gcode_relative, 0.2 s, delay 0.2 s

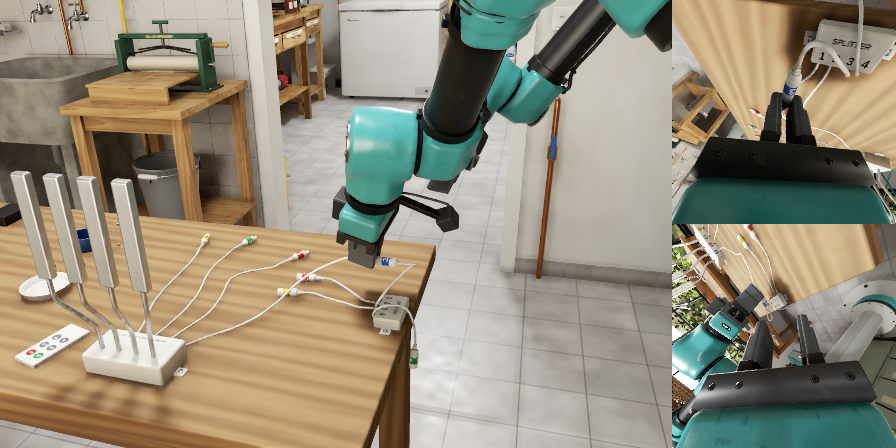R 601 -233 973, 16 70 -69, -25 -65 -72, 32. L 633 -68 911, 26 -24 -94, -8 96 -27, 10. Camera 262 595 1300, 48 -77 -41, -86 -52 -4

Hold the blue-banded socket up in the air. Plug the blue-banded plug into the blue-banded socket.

T2 G91 G1 X-3.8 Y-6.3 Z-13.1 A6.5 B-1.0 C3.5 S0.3
